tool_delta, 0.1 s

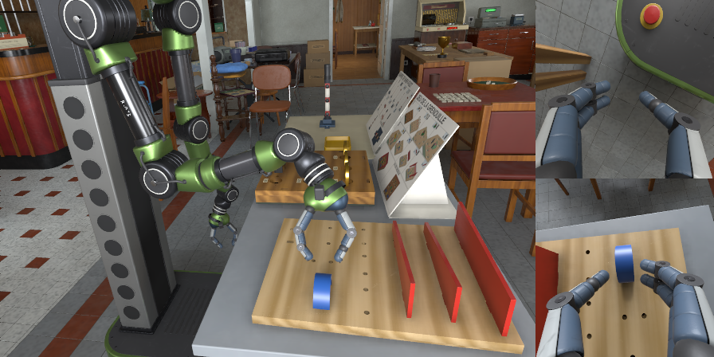R 83 446 618, -12 82 -56, -98 0 21, 43, tips 0 -30 145, 12 29 146, -12 29 147. L -241 903 1366, 19 97 -15, -97 17 -18, 40, tips 0 29 146, 12 -28 147, -12 -28 147. Base. Camera 1284, -3 40 91, 100 7 0

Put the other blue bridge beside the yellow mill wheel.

R496500511t500501500i500500500m500500500 L500500500500500500501t500500500i500500500m500500500 B500500500
